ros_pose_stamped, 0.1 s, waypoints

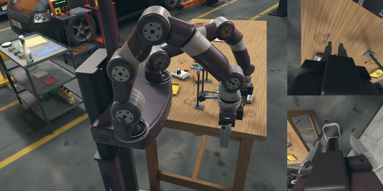R 389 -141 352, 0 0 -100, 0 -100 0, 94. L 461 406 94, -1 0 -100, -99 -15 1, 24. Base. Camera 376 -827 978, -30 77 -56, 95 31 -9
right_pose: {position: {x: 0.3888, y: -0.1413, z: 0.3524}, orientation: {x: 1.000, y: 0.000, z: -0.001, w: 0.001}}
right_gripper: {position: 0.0940}
left_pose: {position: {x: 0.4609, y: 0.4064, z: 0.0938}, orientation: {x: 0.757, y: -0.653, z: -0.001, w: 0.003}}
left_gripper: {position: 0.0243}
base: {forward: 0.0000, left: 0.0000, turn_left: 0.000}

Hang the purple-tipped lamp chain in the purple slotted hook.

right_pose: {position: {x: 0.3883, y: -0.1410, z: 0.3525}, orientation: {x: 1.000, y: 0.000, z: -0.001, w: 0.000}}
left_pose: {position: {x: 0.4941, y: 0.3990, z: 0.0555}, orientation: {x: 0.692, y: -0.722, z: 0.004, w: 0.002}}
base: {forward: 0.0007, left: 0.0000, turn_left: 0.000}
